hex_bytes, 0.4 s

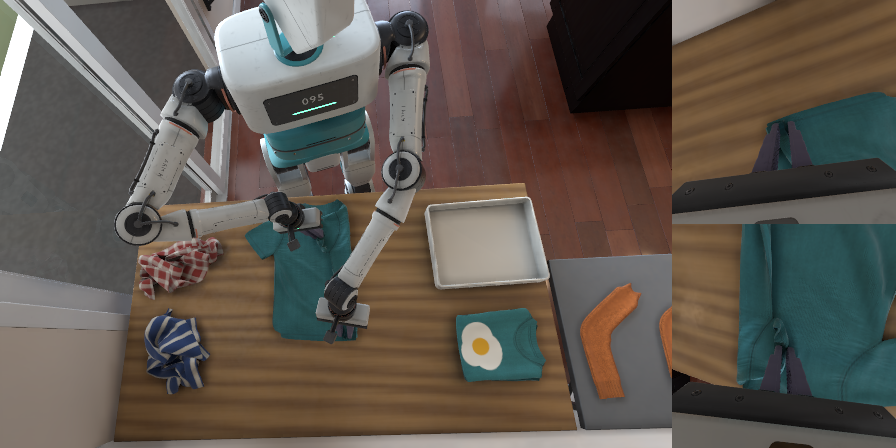R -133 1074 309, 26 97 1, -96 26 -4, 9. L -49 1074 17, -1 95 -31, -98 5 17, 16. Base. Camera 1899, -7 95 30, 100 7 0

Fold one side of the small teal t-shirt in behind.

7F888D7E56E7801800E1081F8788007597F67CEDF9800800800
